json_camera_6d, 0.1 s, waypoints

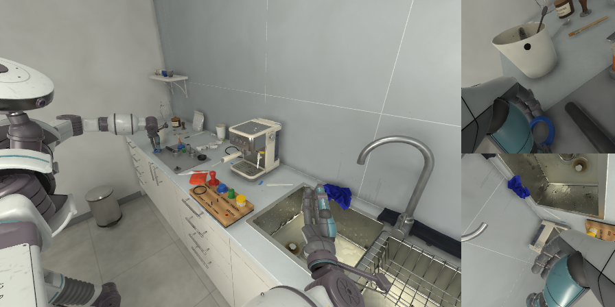R 238 110 580, 6 -95 31, 7 31 95, 36, tips 21 30 153, 34 86 155, 9 86 155. L -562 -36 1600, 9 91 41, 57 29 -77, 51, tips 22 -21 154, 34 -92 154, 9 -93 155. Base. Camera 696, -5 -89 -45
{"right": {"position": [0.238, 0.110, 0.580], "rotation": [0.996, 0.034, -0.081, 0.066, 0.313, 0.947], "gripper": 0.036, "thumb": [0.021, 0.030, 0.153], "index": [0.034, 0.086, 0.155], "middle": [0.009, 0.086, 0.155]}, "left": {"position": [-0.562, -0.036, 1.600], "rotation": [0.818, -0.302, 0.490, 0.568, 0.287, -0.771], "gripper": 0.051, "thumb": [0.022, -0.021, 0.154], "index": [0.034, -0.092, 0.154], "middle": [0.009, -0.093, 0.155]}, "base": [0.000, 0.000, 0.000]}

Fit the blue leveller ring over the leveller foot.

{"right": {"position": [0.239, 0.111, 0.578], "rotation": [0.997, 0.035, -0.073, 0.059, 0.318, 0.946], "gripper": 0.037, "thumb": [0.021, 0.030, 0.153], "index": [0.034, 0.086, 0.155], "middle": [0.009, 0.087, 0.155]}, "left": {"position": [-0.483, -0.046, 1.498], "rotation": [0.960, -0.175, 0.219, 0.270, 0.363, -0.892], "gripper": 0.033, "thumb": [0.022, -0.034, 0.152], "index": [0.034, -0.085, 0.154], "middle": [0.009, -0.084, 0.153]}, "base": [0.000, 0.000, 0.000]}
